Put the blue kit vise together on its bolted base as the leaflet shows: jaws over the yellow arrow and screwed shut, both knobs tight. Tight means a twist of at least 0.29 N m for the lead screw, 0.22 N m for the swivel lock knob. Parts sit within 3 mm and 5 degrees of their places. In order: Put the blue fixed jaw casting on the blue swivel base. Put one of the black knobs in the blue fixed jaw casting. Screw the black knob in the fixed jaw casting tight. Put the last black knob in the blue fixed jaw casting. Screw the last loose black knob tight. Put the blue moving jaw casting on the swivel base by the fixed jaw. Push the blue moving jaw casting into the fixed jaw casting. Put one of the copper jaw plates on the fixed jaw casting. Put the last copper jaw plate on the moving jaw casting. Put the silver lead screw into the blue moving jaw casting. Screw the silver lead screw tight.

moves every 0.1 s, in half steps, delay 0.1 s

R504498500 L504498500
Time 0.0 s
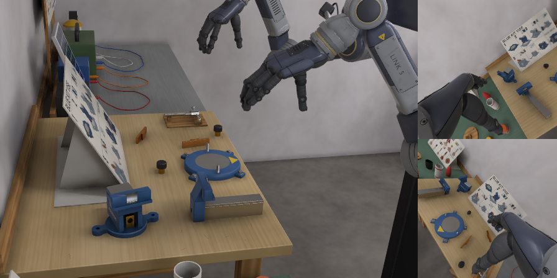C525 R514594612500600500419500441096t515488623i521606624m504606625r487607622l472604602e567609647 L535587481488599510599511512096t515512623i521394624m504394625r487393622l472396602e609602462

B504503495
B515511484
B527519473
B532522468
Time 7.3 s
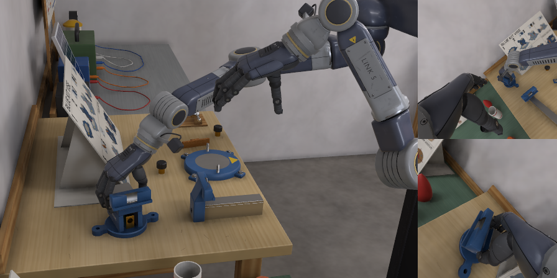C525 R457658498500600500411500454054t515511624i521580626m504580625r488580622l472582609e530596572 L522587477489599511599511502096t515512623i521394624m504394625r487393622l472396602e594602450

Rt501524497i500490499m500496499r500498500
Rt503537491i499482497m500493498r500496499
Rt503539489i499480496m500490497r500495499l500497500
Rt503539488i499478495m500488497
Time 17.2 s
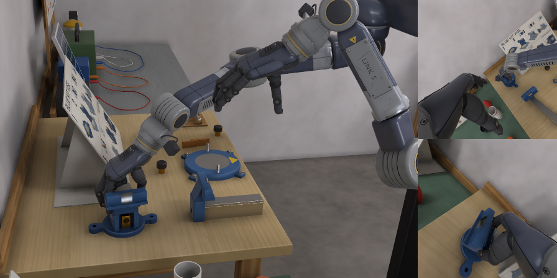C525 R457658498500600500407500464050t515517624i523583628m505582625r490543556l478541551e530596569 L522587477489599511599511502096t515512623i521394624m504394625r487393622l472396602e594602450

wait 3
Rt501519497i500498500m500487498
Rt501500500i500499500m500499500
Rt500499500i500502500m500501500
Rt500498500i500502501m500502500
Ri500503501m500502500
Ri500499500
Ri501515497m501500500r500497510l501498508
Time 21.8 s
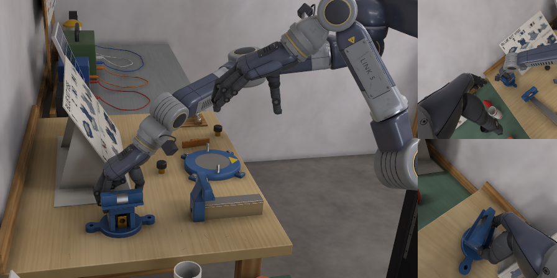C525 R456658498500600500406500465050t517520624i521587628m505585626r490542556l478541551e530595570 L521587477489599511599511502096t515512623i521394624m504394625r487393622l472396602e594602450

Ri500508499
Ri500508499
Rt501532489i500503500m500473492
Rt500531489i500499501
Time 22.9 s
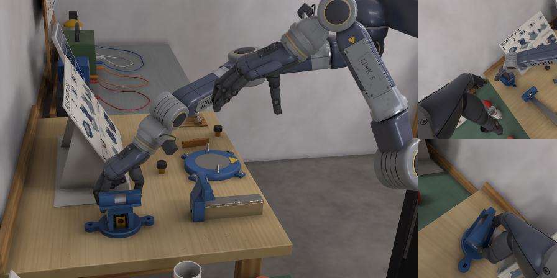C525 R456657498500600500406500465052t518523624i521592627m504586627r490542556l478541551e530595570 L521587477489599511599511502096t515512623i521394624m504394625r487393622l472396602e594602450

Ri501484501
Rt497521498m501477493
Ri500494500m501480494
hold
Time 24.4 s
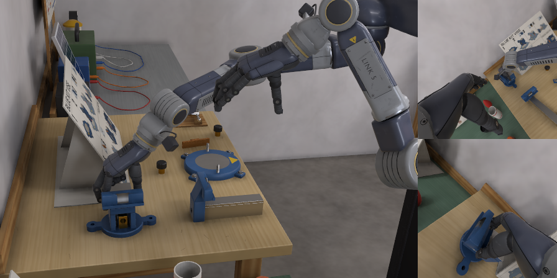C525 R456655498500600500406500465061t516511628i522588628m504587626r490542556l478541551e530594569 L522587477489599511599511502096t515512623i521394624m504394625r487393622l472396602e594602450

Rt499484497i501512498m502513500r500499504
Rt499490497r500500503l500500502
Rt500494498i501502499r500500502l500501503
R502500500498502500500t500505500i501495500m500494499r500500504l500500504
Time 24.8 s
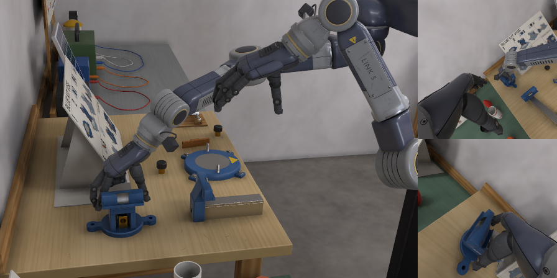C525 R456656498500600500406500465096t515491624i523604625m506606626r490540562l479539556e530595569 L522587477489599511599511502096t515512623i521394624m504394625r487393622l472396602e594602450

R500502502492506498500t500508500i500491500m500488499
R498506504486512496500t500508501
R498508506482514494500t500507501i500502499m500498500
R500506504484512496500t500502500i500503499m500498500
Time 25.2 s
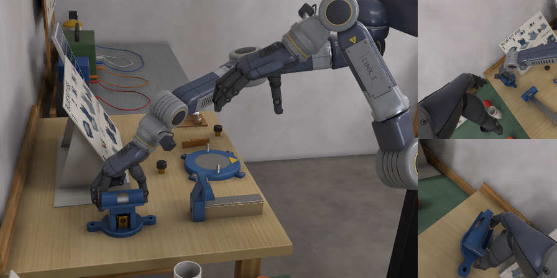C525 R456657498502600494405500470083t515497624i523594626m506596625r490540566l478539560e530596570 L522587477489599511599511502096t515512623i521394624m504394625r487393622l472396602e594602450

R502500502492506498500i500499500
hold
hold
hold
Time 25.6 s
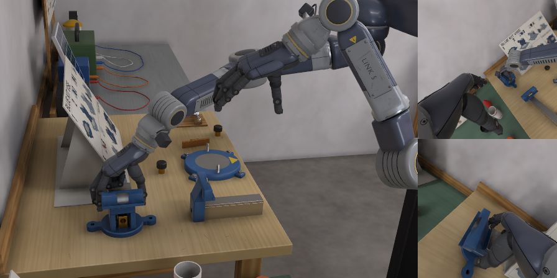C525 R455657498504599487403500475080t515500624i523595626m506595625r490540566l478539560e530597572 L522587477489599511599511502096t515512623i521394624m504394625r487393622l472396602e594602450

R504500500504500502500t500507500i500496499m500495500
R504500498508502502500
R504498498506502500500t500506500i500496500m500495500
Rt500506500i500493500m500495500
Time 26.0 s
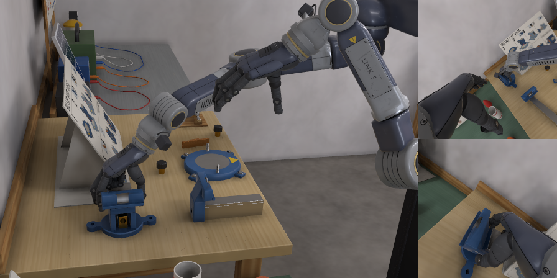C525 R455658498503600490403500476070t515505624i523591625m506590625r490540566l478539560e530597571 L522587477489599511599511502096t515512623i521394624m504394625r487393622l472396602e594602450

Rt499506500m500495500
Ri500495500m500495500
Rt500505500i500494500m500495500
Rt500504500m500495500
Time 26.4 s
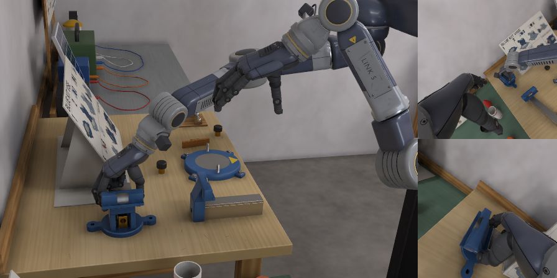C525 R455658498503600491403501476058t515511624i523584625m506584625r490540566l478539560e530597570 L522587477489599511599511502096t515512623i521394624m504394625r487393622l472396602e594602450

Rt500504500i500495500m500495500
Rt500499500i501500500m500495500
Rt501513499i500494500m500495499r500500499l500500499
Rt502528495i499487499m500488498r500500497l501500497
Rt503539489i498480497m500483495
Rr500500497l501501497
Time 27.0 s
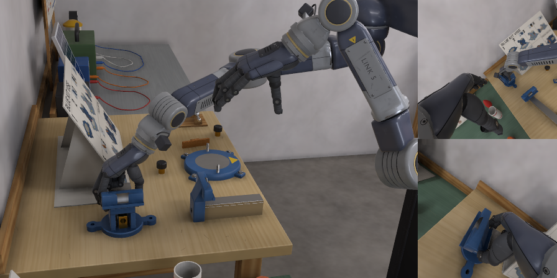C525 R455657498503600491403501476051t515514624i524580625m506580625r490540565l479539559e530597570 L522587477489599511599511502096t515512623i521394624m504394625r487393622l472396602e594602450

R502498500t504539489i498478496m499480495r500500497l501500497
Rl500500498
Rr500500497l500500498
hold
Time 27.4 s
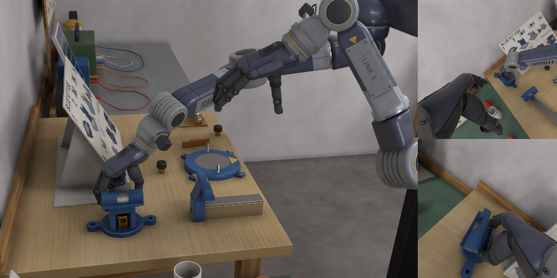C525 R455657498503600491403501476050t515515624i523579625m506580625r490540561l479539555e530597570 L522587477489599511599511502096t515512623i521394624m504394625r487393622l472396602e594602450

Rt504539488i499479496r500501497l500501498
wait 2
Rr499501498l500501498
R504496500
R504492500
R502490500r500502499l500501499
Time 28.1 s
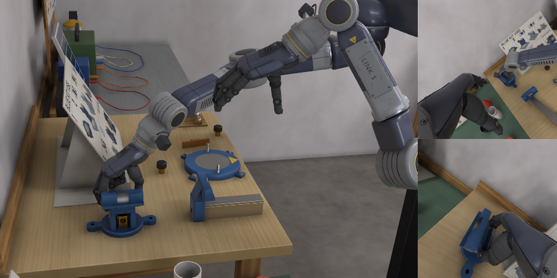C525 R455657498503600491403501476050t515515624i524579625m506580625r490541556l478541551e530597570 L522587477489599511599511502096t515512623i521394624m504394625r487393622l472396602e594602450

R502486500500500502500
R504484500
R504482500
R504480500
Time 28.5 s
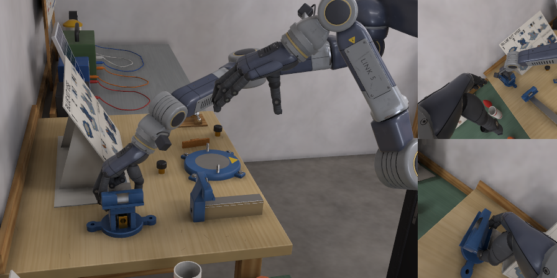C525 R455657498503600491403501476050t515515625i524579626m506580625r490543555l478542551e530596571 L521587477489599511599511502096t515512623i521394624m504394625r487393622l472396602e594602450

R504476500
R504474500
R504472500
hold
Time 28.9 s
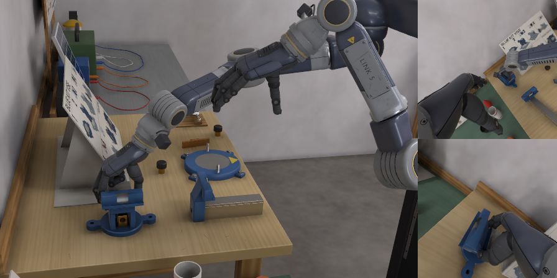C525 R455656498503600491403501476050t515515625i524579626m506580626r490543555l478542550e530596571 L521587477489599511599511502096t515512623i521394624m504394625r487393622l472396602e594602450

R504470500
hold
hold
R508488502
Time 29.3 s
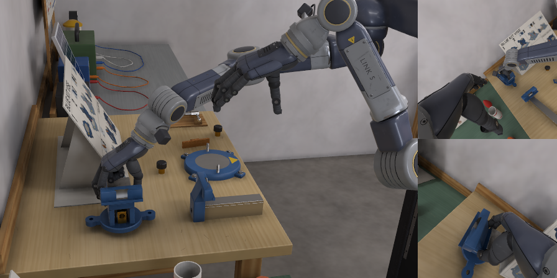C525 R455653498502600491403500476050t515515625i524579626m506580626r490543555l478542550e530595571 L521587477489599511599511502096t515512623i521394624m504394625r487393622l472396602e594602450

hold
hold
hold
hold
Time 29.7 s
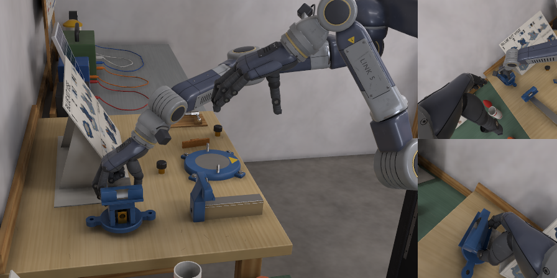C525 R455654498503600491403500476050t515515625i524579626m506580626r490543555l478542550e530595572 L521587477489599511599511502096t515512623i521394624m504394625r487393622l472396602e594602450

R508482502
hold
hold
R506484500
hold
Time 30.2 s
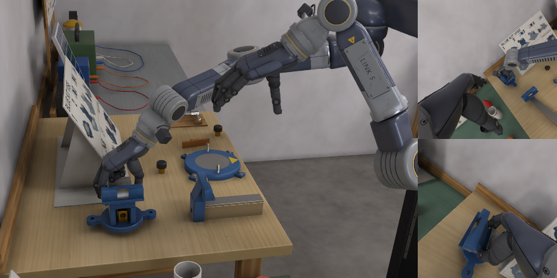C525 R455653498503600491403500476050t515515625i524579626m506580626r490543555l478542550e529595572 L521587477489599511599511502096t515512623i521394624m504394625r487393622l472396602e594602450

hold
R510484506500496500500
R514482510500494500500
R518480516500492500500e496496516
R522478518500490500500e498496524
R524478520500488500500e500498530
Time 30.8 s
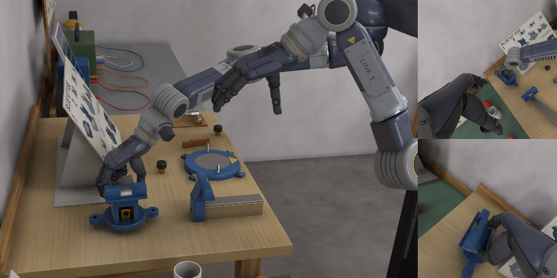C525 R457653500503600491404501472050t515515625i524579626m506580626r490543555l478542550e529595576 L521587477489599511599511502096t515512623i521394624m504394625r487393622l472396602e594602450

R526478522498484500500e500502534
R528476526498482500500e502500540
R532474528500482500500e504498542
R536474532500480500500e506500544
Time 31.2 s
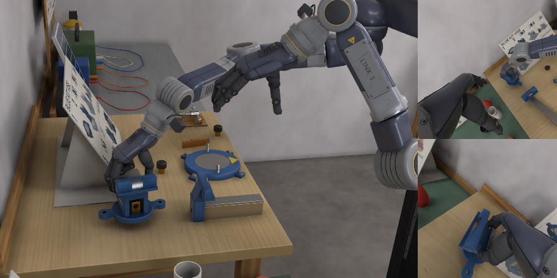C525 R462651505504600491408501461050t515515625i524579626m506580626r490543555l478542550e530595585 L521587477489599511599511502096t515512623i521394624m504394625r487393622l472396602e594602450

R538472536498478500500e510502550
R540472538498476500500e512502550
R542472540500474498500e514500548
R544470544500472498500e518504550
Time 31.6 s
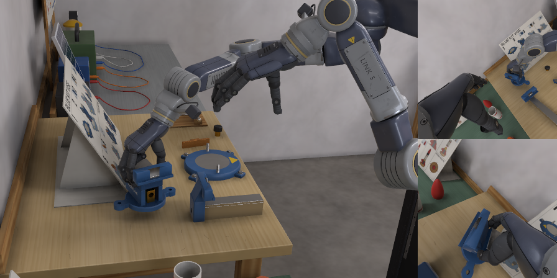C525 R469648513505600492416500446050t515515625i524579626m506580626r490543555l478542550e532596598 L521587477489599511599511502096t515512623i521394624m504394625r487393622l472396602e594602450

R546470548498470498500e522506552
R550472550498468498500e524506550
R550472552500466498500e526508546
R548474554500466498500e528508544
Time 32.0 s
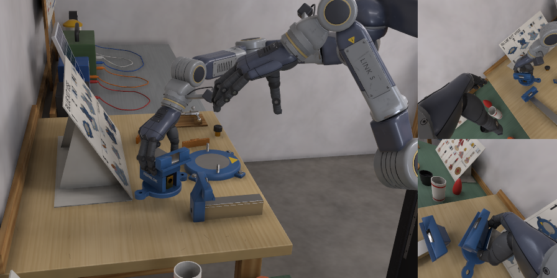C525 R478645524508599493430501428050t515515625i524579626m506580626r490543555l478542550e537598611 L521587477489599511599511502096t515512623i521394624m504394625r487393622l472396602e594602450

R546476554498468498500e528504542
R546478556498468498500e528506538
R544478556500466498500e526506532
R542480556500466498500e524508526
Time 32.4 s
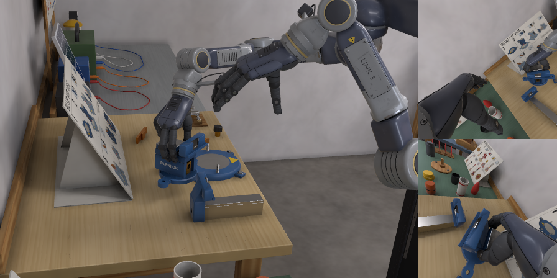C525 R488642537510599495451500413050t515515625i524579626m506580626r490543555l478542550e545600621 L521587477489599511599511502096t515512623i521394624m504394625r487393622l472396602e594602450

R542482556500466498500e524506524
R540484558500468498500e522504522
R538484556500470496500e520502520
R536486552500470496500e516500516
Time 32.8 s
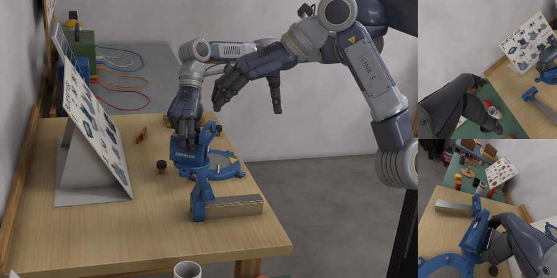C525 R495641550511599498474500403050t515515625i524579626m506580626r490543555l478542550e551602628 L521587477489599511599511502096t515512623i521394624m504394625r487393622l472396602e594602450

R532486548500472498500e514496514
R530488546500474498500e512496512
R528488542500476498500e510496510
R526486538500478498500e508494508
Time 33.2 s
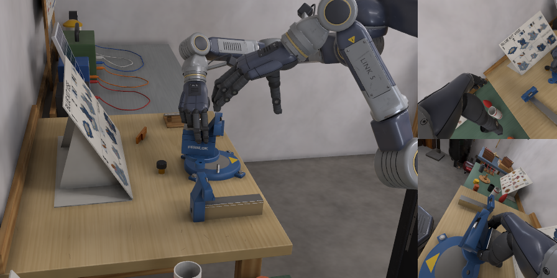C525 R502641562512599500496500400050t515515625i524579626m506580626r490543555l478542550e555603632 L521587477489599511599511502096t515512623i521394624m504394625r487393622l472396602e594602450

R524486536500482498500e506492508
R522488530500484498500e504494506
R520488528502484498500e502494504
R518488522500486498500e502492504
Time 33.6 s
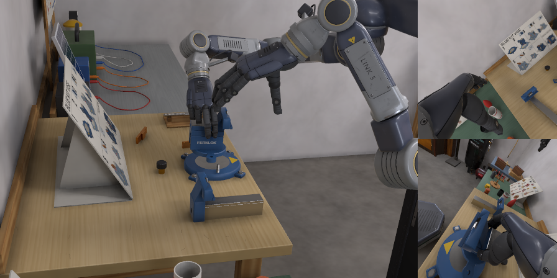C525 R506641570513599501511500401050t515515625i524579626m506580626r490543555l478542550e558603634 L521587477489599511599511502096t515512623i521394624m504394625r487393622l472396602e594602450

R516492518500488500500e504496504
R512498514500492500500e502502500
R508500508502496500500
R506496502
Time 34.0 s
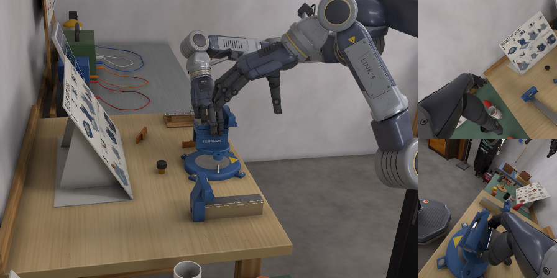C525 R509642575513599502520500402050t515515625i524579626m506580626r490543555l478542550e560603635 L521587477489599511599511502096t515512623i521394624m504394625r487393622l472396602e594602450

hold
hold
R504486500500500500500
Re496494500
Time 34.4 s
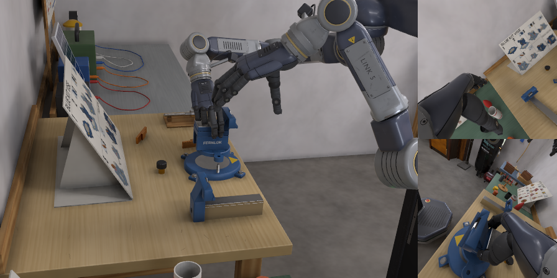C525 R509643575513599503520500402050t515515625i524579626m506580626r490543555l478542550e560604635 L521587477489599511599511502096t515512623i521394624m504394625r487393622l472396602e594602450

hold
hold
R504490496
R502494496500500498500
